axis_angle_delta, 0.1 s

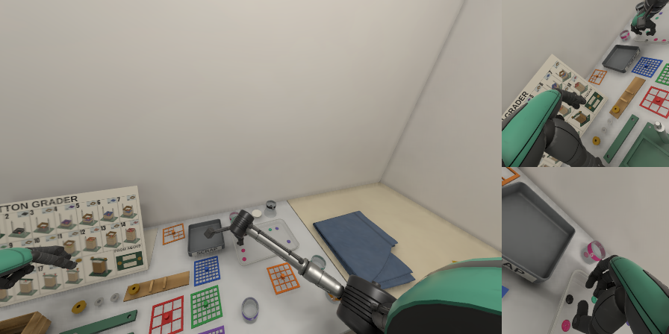R 540 -182 35, -2 -13 -99, 99 -17 1, 11, tips 18 28 106, 17 66 108, 6 43 74, -10 40 66, -21 39 59. L 403 270 251, 1 0 -100, -87 49 -1, 96, tips 15 12 123, 24 -105 124, 6 -106 125, -10 -40 66, -22 -39 60. Base. Camera 105 -35 616, 80 -35 -48, -39 -92 2

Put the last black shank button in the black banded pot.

right position: -0.3 0.6 -0.2; rotation: 0.03 0.23 -0.97 0.9; gripper: 1.1; thumb: 0.0 0.0 0.0; index: 0.0 0.0 0.0; middle: 0.0 0.0 0.0; ring: 0.0 0.0 0.0; little: 0.0 0.0 0.0
left position: 0.0 0.0 0.0; thumb: 0.0 0.0 0.0; index: -0.1 0.0 0.0; ring: 0.0 0.0 0.0; little: 0.1 0.0 0.0
base: 0.0 0.0 0.0
